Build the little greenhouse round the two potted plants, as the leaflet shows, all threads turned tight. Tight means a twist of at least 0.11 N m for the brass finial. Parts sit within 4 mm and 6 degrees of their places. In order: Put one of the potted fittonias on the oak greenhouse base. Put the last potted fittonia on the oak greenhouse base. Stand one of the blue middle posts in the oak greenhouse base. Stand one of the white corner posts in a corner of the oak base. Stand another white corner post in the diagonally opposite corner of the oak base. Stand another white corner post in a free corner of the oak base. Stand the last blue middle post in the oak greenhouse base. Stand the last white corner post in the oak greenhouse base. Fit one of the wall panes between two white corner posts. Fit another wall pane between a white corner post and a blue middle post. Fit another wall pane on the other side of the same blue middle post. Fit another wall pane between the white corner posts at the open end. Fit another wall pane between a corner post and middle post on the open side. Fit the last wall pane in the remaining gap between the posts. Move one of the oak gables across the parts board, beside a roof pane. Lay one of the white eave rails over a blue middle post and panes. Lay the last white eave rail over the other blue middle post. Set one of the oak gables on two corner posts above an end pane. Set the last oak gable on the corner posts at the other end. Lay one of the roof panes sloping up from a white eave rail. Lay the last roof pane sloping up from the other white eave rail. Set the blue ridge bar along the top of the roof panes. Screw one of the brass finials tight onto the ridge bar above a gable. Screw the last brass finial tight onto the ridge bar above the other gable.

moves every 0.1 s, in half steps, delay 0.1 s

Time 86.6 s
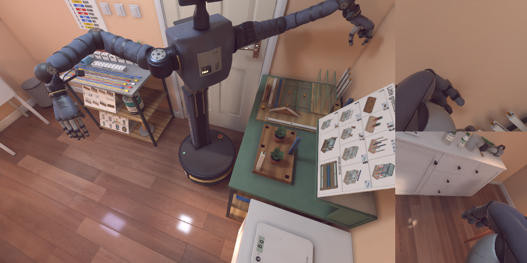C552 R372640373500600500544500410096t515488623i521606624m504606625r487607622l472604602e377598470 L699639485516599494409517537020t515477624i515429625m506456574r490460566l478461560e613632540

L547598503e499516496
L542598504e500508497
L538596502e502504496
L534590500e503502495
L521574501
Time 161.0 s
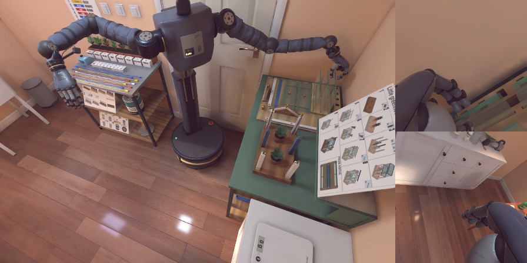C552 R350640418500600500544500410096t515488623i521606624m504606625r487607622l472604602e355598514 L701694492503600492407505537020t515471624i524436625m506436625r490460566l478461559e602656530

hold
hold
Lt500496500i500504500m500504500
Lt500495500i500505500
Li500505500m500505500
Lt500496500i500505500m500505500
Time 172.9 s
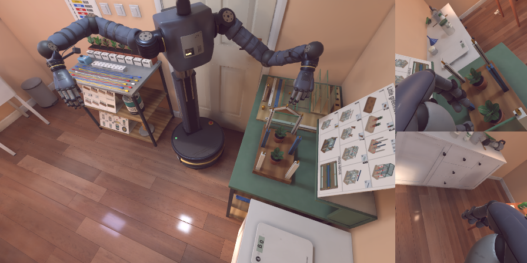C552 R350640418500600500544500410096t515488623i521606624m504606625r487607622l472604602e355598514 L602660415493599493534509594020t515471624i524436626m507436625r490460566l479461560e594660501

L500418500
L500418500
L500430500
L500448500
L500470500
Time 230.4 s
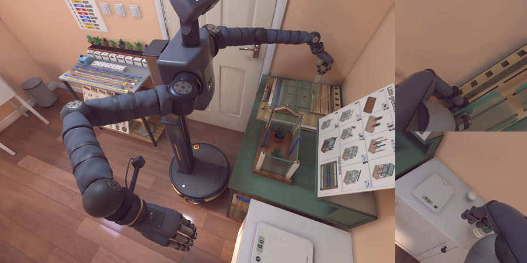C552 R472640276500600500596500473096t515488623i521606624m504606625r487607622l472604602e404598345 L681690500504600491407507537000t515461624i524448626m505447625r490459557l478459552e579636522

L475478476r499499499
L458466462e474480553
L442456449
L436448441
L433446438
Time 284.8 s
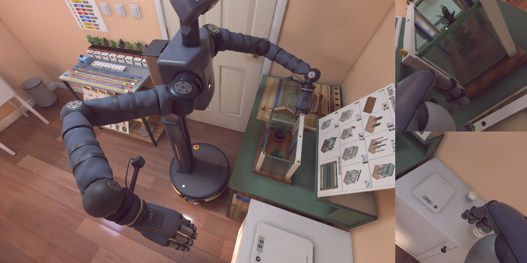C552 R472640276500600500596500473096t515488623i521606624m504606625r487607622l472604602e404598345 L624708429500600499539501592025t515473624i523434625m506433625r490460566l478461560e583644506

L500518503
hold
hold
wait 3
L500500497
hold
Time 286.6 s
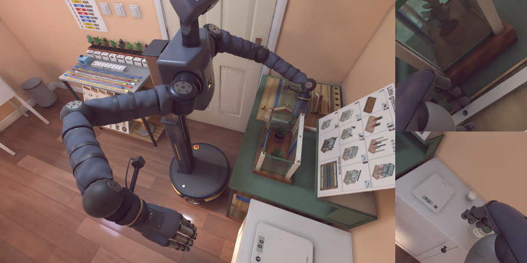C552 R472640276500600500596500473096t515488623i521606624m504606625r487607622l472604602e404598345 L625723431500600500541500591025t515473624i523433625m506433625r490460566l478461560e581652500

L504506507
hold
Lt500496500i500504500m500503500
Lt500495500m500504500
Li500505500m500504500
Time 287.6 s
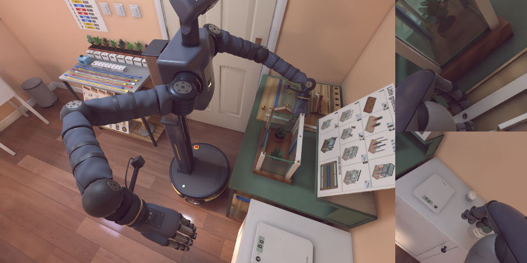C552 R472640277500600500596500473096t515488623i521606624m504606625r487607622l472604602e404598345 L626724433500600500541499591016t515470625i524440626m506439625r490460566l478461560e581652500

Lt501488497i499504499m500502499r500499498l501499498
Lt501483496i499506499m500503498r500500497
Lt501484496m500504498r500500497l501499497
L499494498i499506498m500505498r500500497
L499486498t501486496r500500497l500500498
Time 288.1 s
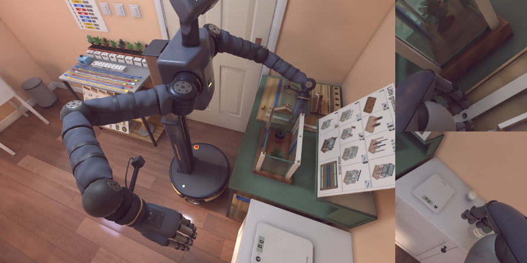C552 R472640277500600500596500473096t515488623i521606624m504606625r487607622l472604602e404598345 L626724433500600500541499591014t515468625i524440626m506439625r490460564l479460557e581652500

L502482499i499507497r500500497l500500498
L500482500
L500488500r500500497l500499498
hold
L500500500i499507498m500506497r500499497l500499498
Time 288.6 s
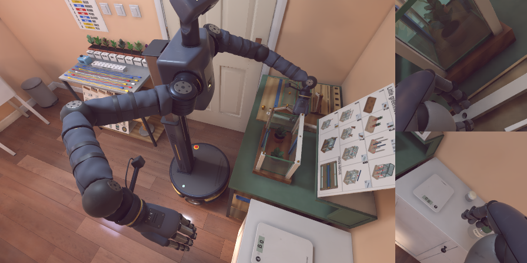C552 R472640277500600500596500473096t515488623i521606624m504606625r487607622l472604602e404598345 L626720433500600500541500591014t515468625i524440625m506439625r490460560l479460554e581651502

hold
L498496501l500499498
L498480501500494500500r499499499
L500456500500488500500e503476529
L499428498500480500500e504462543
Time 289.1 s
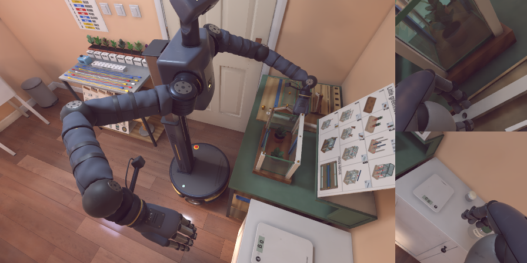C552 R472640276500600500596500473096t515488623i521606624m504606625r487607622l472604602e404598345 L626718433500600500539500592014t515468625i524440625m507439625r490459557l478458551e581650503

L499408498500474500500t502487496r500498499e502456550
L495398497500468500500e499454552
L493396495498464501500e497452549
L492400494498462501500e496450545
L490404490500462500500
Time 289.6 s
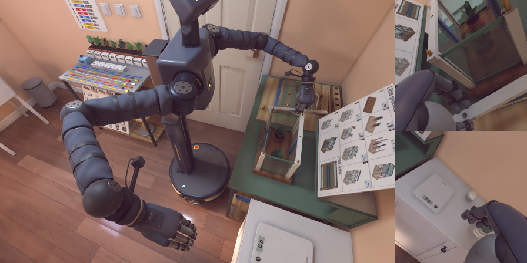C552 R472640276500600500596500473096t515488623i521606624m504606625r487607622l472604602e404598345 L625695432500600500515500599014t516468625i524440625m507439625r490457556l478458551e582638516

L485410489500464500500
L483414486500464500500
L480418483500462500500
L475420479500462500500
L467428473498462501500
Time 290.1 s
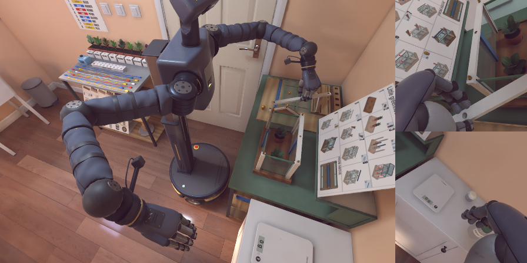C552 R472640276500600500596500473096t515488623i521606624m504606625r487607622l472604602e404598345 L621670429501600500480500598014t516468625i524440625m507439625r490457556l478458551e581626523

L462436467500462500500
L453448459500462500500
L445460452501462502500e517462468
L440472449501462502500e521470454
L437480446500462500500e523478442
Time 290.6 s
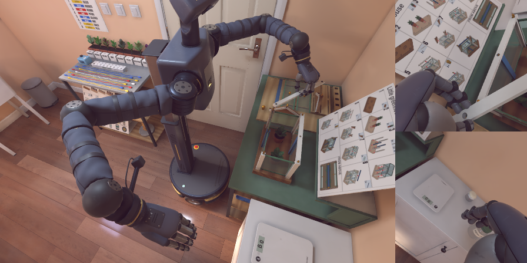C552 R472640277500600500596500473096t515488623i521606624m504606625r487607622l472604602e404598345 L609655419501600501448500585014t516468625i524440625m507439625r490457556l478458551e584617518

L434492443500462500500e524482431
L433502441500462500500e522482414
L430518441500462500500
L430530441500462500500
L429542439500464500500
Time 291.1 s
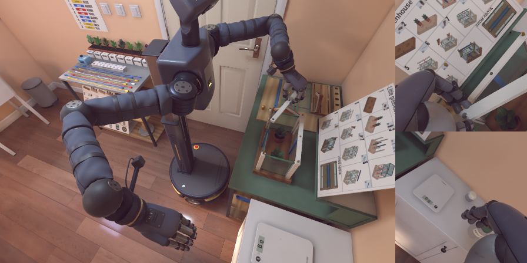C552 R472640277500600500596500473096t515488623i521606624m504606625r487607622l472604602e404598345 L592654404501600501421500562014t516468625i524440625m507439625r490457556l478458551e590613498

L430552441501464502500
L438562447500468500500
L450568458500474500500e486534411
L472560476500484500500
L491546492
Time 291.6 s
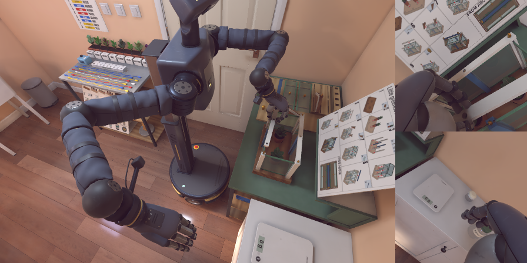C552 R472640276500600500596500473096t515488623i521606624m504606625r487607622l472604602e404598345 L574669390500600502407500536014t516468625i524440625m507439625r490457556l478458551e589620470

L500526503500498500500
hold
hold
hold
L500506500498500504500
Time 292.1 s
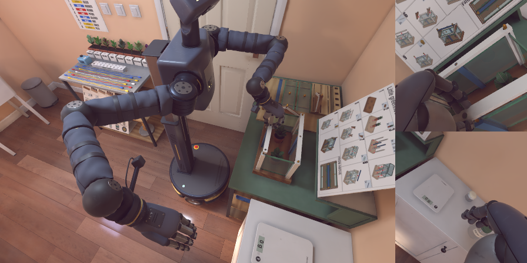C552 R472640277500600500596500473096t515488623i521606624m504606625r487607622l472604602e404599345 L573675389501600502405500532014t516468625i524440625m507439625r490457556l478458551e588623467

L501512502497500505500
L503516503
L501516502
L500518500t503487496m499506498
L499520498
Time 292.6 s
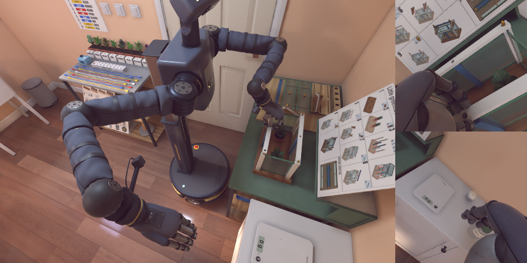C552 R472640277500600500596500473096t515488623i521606624m504606625r487607622l472604602e404599345 L574678389498600500405498532014t516468625i524440625m507439625r490457556l478458551e588625469

L500520500
L500518500
L501512502
hold
hold
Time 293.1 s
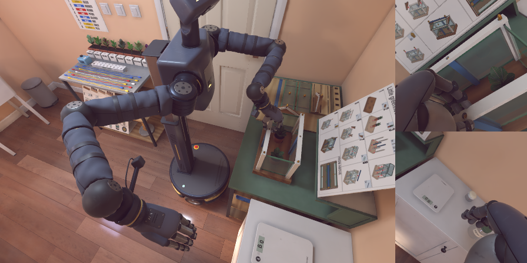C552 R472640277500600500596500473096t515488623i521606624m504606625r487607622l472604602e404599345 L573682389498600500405498532014t516468625i524440625m506439625r490457556l478458551e588628469

hold
Lt502490497i499505498m500504498
Lt501497499i500502499m500501499
Lt500501500i500499500m500499500
Lt500502500i500497500m500498500
Lt500503500i500496500m500496500
Lt500504500i500495500m500495500
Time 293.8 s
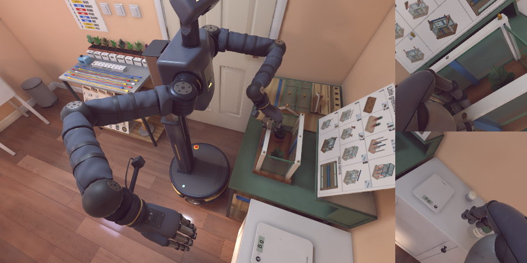C552 R472640276500600500596500473096t515488623i521606624m504606625r487607622l472604602e404599345 L573683389498600500405498532017t516470625i524439625m506438625r490457556l478458551e588628469

L500500500i500495500r500502504l501502503
Ll500501503
L500496500t499503499i499496500m500497500r500502507l501502505
L500480500t499505499i499494500m500494500r500500504l500501503e502482499
L504460505r500500502
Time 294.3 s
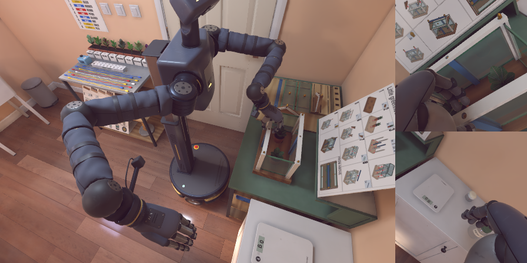C552 R472640276500600500596500473096t515488623i521606624m504606625r487607622l472604602e404599345 L574683389498600500405498532027t516474625i524433625m506433625r490459560l478460554e588628469

L524448519t500503500r500500502l500500502
L547448539500502500500r500500502
L567456553
L579468562r500500502l500500502
L583478563e501482590
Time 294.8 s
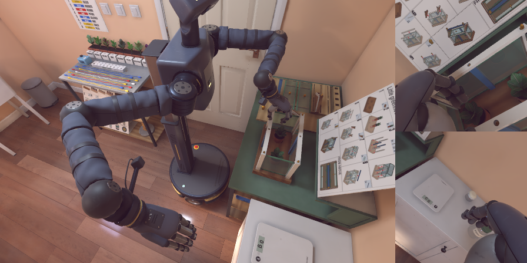C552 R472640276500600500596500473096t515488623i521606624m504606625r487607622l472604602e404598345 L582671395498600500406498533037t515479624i523427625m506427625r490459564l478460558e590621479

L583482563e497482591
L583486563500502500500r500501501e492484584
L582488565
L582492565
L585496565
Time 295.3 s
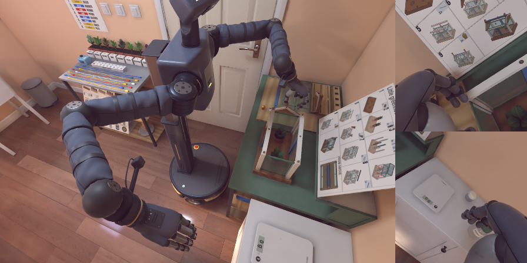C552 R472640276500600500596500473096t515488623i521606624m504606625r487607622l472604602e404599345 L605666412498600500406498534037t515479624i523427625m506427625r490460566l478460559e589617502

L585502565500502497500
L583508563
L582514565e483500545
L582518565
L583522563499502498500
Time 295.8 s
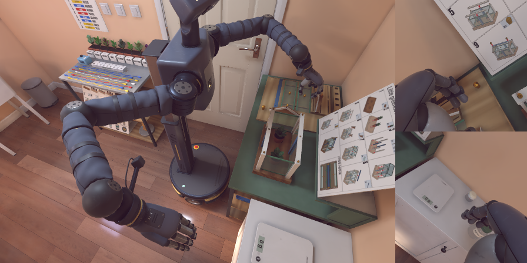C552 R472640276500600500596500473096t515488623i521606624m504606625r487607622l472604602e404598345 L628667430499600500406499535037t515479624i523427625m506427625r490460566l478460559e584618517

L581528563
L579532562
L579536562
L578538560
L577538558500502500500e502512493
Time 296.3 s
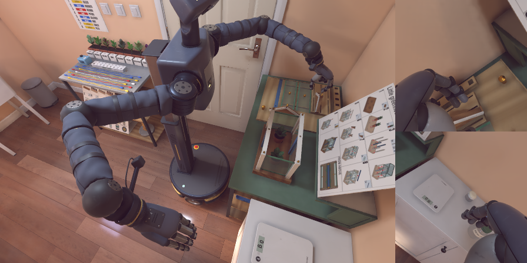C552 R472640277500600500596500473096t515488623i521606624m504606625r487607622l472604602e404598345 L650675447499600500407499536037t515479624i523427625m506427625r490460566l478460559e582622522

L576542557e504512486
L576544557500502497500
L567554553
L557558544
L534554526
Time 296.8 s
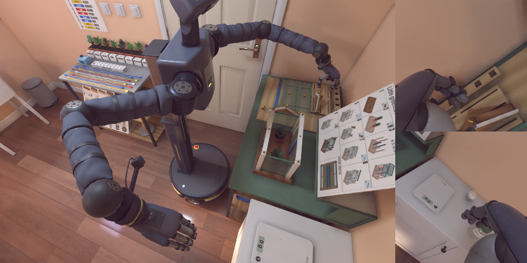C552 R472640276500600500596500473096t515488623i521606624m504606625r487607622l472604602e404598345 L670687462499600500407499538037t515479624i523427625m506427625r490460566l478460559e583627517

L513542510
L503524500
hold
hold
hold
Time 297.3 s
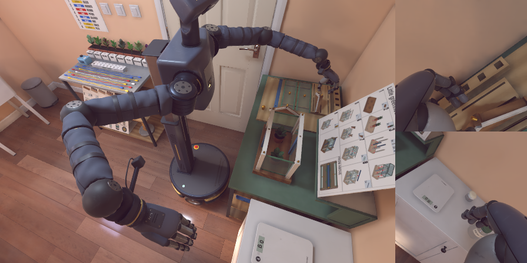C552 R472640276500600500596500473096t515488623i521606624m504606625r487607622l472604602e404598345 L675696465500600500407500538037t515479624i523427625m506427625r490460566l478460559e584632513

L500514500
L500528500
L497540500
L500542500
L500546500
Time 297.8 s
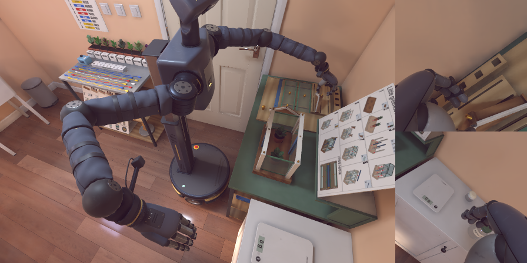C552 R472640276500600500596500473096t515488623i521606624m504606625r487607622l472604602e404598345 L675701465500600500407500538037t515479624i523427625m506427625r490460566l478460559e584635512

L500542500
L498536501
L500528500
L500518500
hold
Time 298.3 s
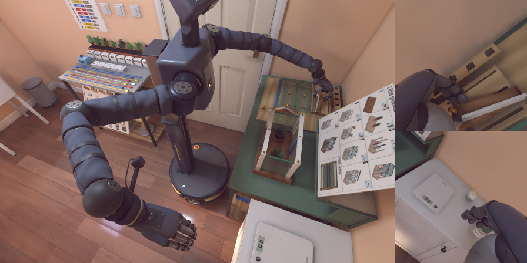C552 R472640276500600500596500473096t515488623i521606624m504606625r487607622l472604602e404598345 L675712465500600500407500538037t515479624i523427625m506427625r490460566l478460559e584640508

hold
Lt500496500i500503500m500503500
Li500504500m500504500
Lt500496500i500504500m500504500
Lt500496500i500504500m500504500
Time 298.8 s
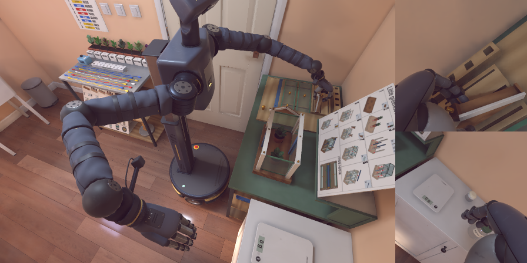C552 R472640276500600500596500473096t515488623i521606624m504606625r487607622l472604602e404598345 L675712465500600500407500538031t515476624i523430625m506430625r490460566l478460559e584641508

Li500504500m500504500
Lt500497500i500504500m500504500
Lt500497500i500504500m500504500
Lt500496500i500504500m500504500
Lt500496500i500504500m500504500
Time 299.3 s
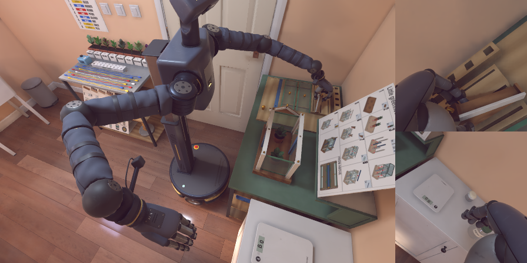C552 R472640276500600500596500473096t515488623i521606624m504606625r487607622l472604602e404598345 L675712465500600500407500538021t515472624i523436625m506436625r490460566l478460559e584641508

Lt500496500i500504500m500504500
Lt500501500i500502500m500502500
Lt500495498m500501499r500500499
Lt501489497i499504498m500503498r500500497l501500498
Lt501485496i499506498m500505498
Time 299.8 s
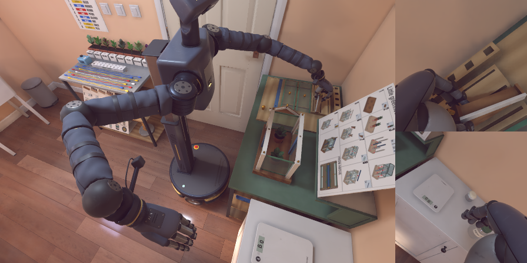C552 R472640276500600500596500473096t515488623i521606624m504606625r487607622l472604602e404598345 L675712465500600500407500537016t515469624i524439626m506439625r490460566l478460559e584641508

L500498500m500506498r500500497l501499497
L500492500i499507498r500500497
L500484500m499507497r500500497l501500498
L500480500r500500497l500500498e504482507
L500482500r500500497l500500498
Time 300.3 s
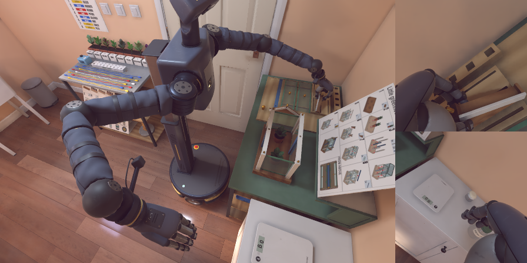C552 R472640276500600500596500473096t515488623i521606624m504606625r487607622l472604602e404598345 L675711466500600500407500537014t515467624i523439625m506439625r490460561l479460556e584640508

L499488498
Lr500499497l500499498
hold
hold
L487490490500506500500r499499499l500499498
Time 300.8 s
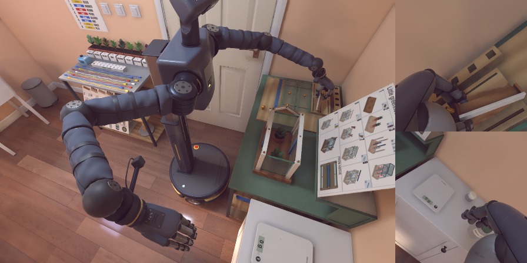C552 R472640276500600500596500473096t515488623i521606624m504606625r487607622l472604602e404598345 L675709465500600500407500537014t515467624i523439625m506439625r490459557l478459553e584638509

L468476477500512500500
L451462465500522500500
L437456459500532500500r500498499
L435454455498536501500
L437454456498538501500
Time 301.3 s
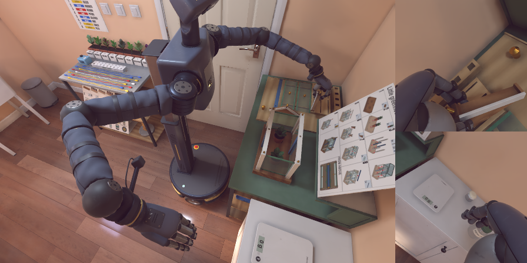C552 R472640277500600500596500473096t515488623i521606624m504606625r487607622l472604602e404598345 L663701458500600500416500554014t515467624i523439625m506439625r490458556l478458551e582634517

L442456458500538500500
L443460459500538500500
L445462462498538501500
L448462462498538501500e499484508
L449462464500538500500
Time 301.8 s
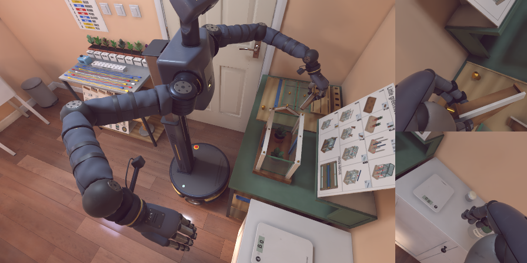C552 R472640276500600500596500473096t515488623i521606624m504606625r487607622l472604602e404598345 L648690447501600500440501580014t515467624i523439625m506439625r490457556l478458551e580631524

L449464464501538502500
L451464465500538503500
L449464464498538501500
L451464465500538500500
L449462464500538500500
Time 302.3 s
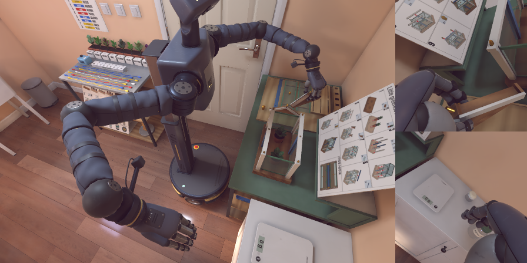C552 R472640276500600500596500473096t515488623i521606624m504606625r487607622l472604602e404599345 L634680437501600500471501596014t515467624i523439625m506439625r490457556l478458551e581628524

L449462464498538501500
L448462462498538501500
L447462461500538500500e512486477
L443460459500536500500e512482477
L439458457501536502500
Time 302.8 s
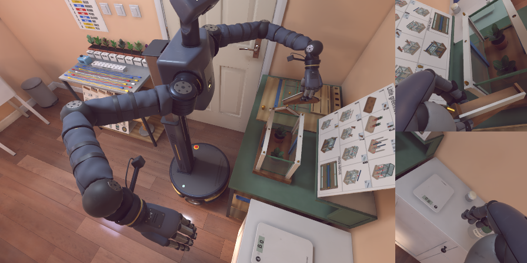C552 R472640277500600500596500473096t515488623i521606624m504606625r487607622l472604602e404598345 L620670427501600499506501600014t515467624i523439625m506439625r490457556l478458551e583626519

L435460455501538502500
L432470452500536500500
L435488453500530500500
L457512470498520501500
L483530488
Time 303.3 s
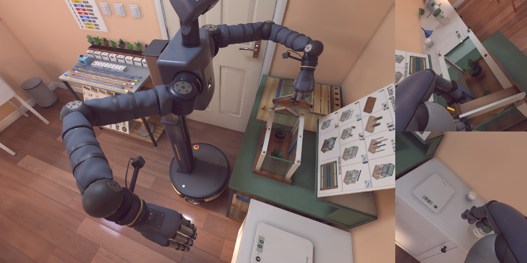C552 R472640276500600500596500473096t515488623i521606624m504606625r487607622l472604602e404598345 L603663415501600499537500593014t515467624i523439625m506439625r490457556l478458551e586624510

L497524500
L501510502
L501500502500500500500
hold
hold
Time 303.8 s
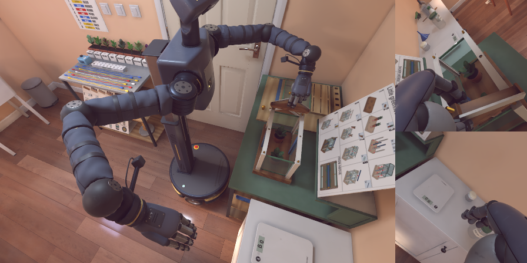C552 R472640277500600500596500473096t515488623i521606624m504606625r487607622l472604602e404598345 L602667415500600499538501592014t515467624i523439625m506439625r490457556l478458551e586626509

hold
L501506502497502500500
L504514502496504501500
L501516502e498504504
L500516500
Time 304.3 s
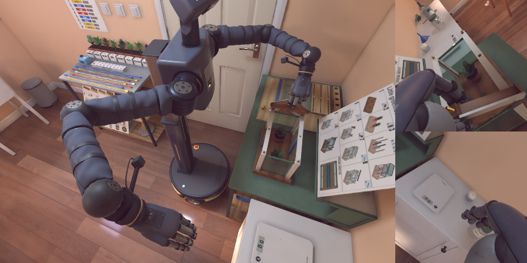C552 R472640277500600500596500473096t515488623i521606624m504606625r487607622l472604602e404598345 L603669415500600497540503592014t515467624i523439625m506439625r490457556l478458551e586627510

L500516500t500488497i499508498
L500518500
hold
hold
hold
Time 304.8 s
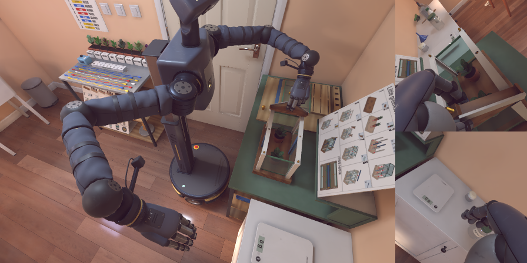C552 R472640276500600500596500473096t515488623i521606624m504606625r487607622l472604602e404598345 L602672415500600497540503592014t515468624i523439626m506439625r490457556l478458551e586629510

L500502500t500491497i499505498m500504498
Lt500497499i500502499m500501499
Lt500501500i500499500m500499500
Lt500502500i500498500m500498500
Lt500503500i500497500m500497500
Lt500504500i500496500m500496500
Lt500509500i500490500m500491500r500502504l501502503
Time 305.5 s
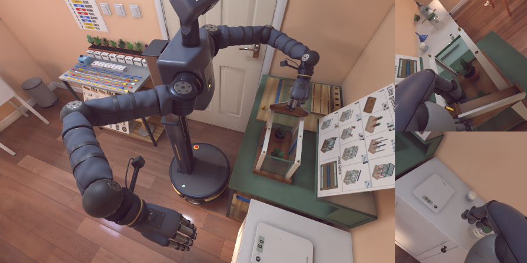C552 R472640276500600500596500473096t515488623i521606624m504606625r487607622l472604602e404598345 L602673414500600497540503592018t515470624i523437625m506437625r490457556l478458551e586629510

Li500492500r500501504l500501503
Lt500505500r500502507l500501504
Ll500501502
L500496500r500500504l501503504
L500480500r500500502l501502503
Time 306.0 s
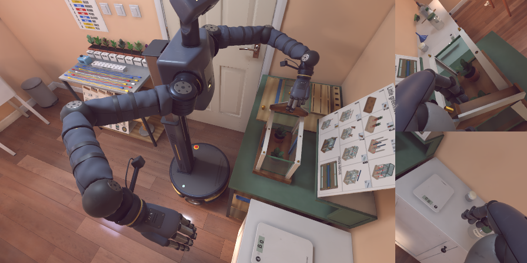C552 R472640276500600500596500473096t515488623i521606624m504606625r487607622l472604602e404598345 L602673414500600497540503592036t515479624i523428625m506428625r490459562l478459555e586629510

L500460500r500500502l501501503
L500440500
L502428506r500500501
L514434530l500499501e497468518
L527452558e491474533
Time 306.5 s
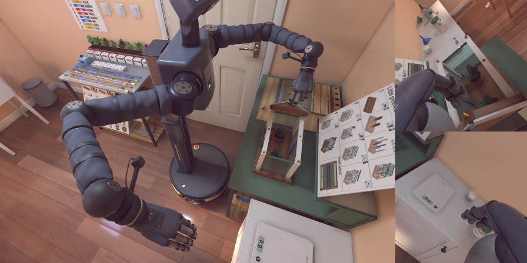C552 R472640276500600500596500473096t515488623i521606624m504606625r487607622l472604602e404598345 L603661415500600497540503592036t515479624i523428625m506428625r490459565l479462559e587624510

L537486579500498500500e484490547
L542520585
L539552579503498500500
L533570569
L528582560503500500500
